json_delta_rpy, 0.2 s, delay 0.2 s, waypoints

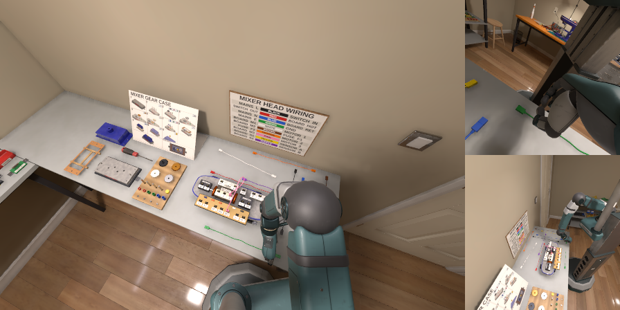R 125 283 55, 23 -11 -97, -44 -90 0, 2, tips 18 34 106, 18 60 107, 7 43 75. Base. Head 82 58. Camera -50 241 931, 7 52 -85, 99 -14 0

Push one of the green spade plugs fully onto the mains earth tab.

{"arm": {"position": {"x": 2.0, "y": -0.3, "z": -6.0}, "rotation": {"roll": 0.0, "pitch": 0.0, "yaw": 0.4}, "grip": 0.01, "thumb": {"thumb_x": -0.1, "thumb_y": -0.2, "thumb_z": 0.1}, "index": {"index_x": -0.1, "index_y": 0.2, "index_z": 0.1}, "middle": {"middle_x": -0.9, "middle_y": 0.4, "middle_z": -0.1}}, "head": {"pan": -0.5, "tilt": 0.0}}
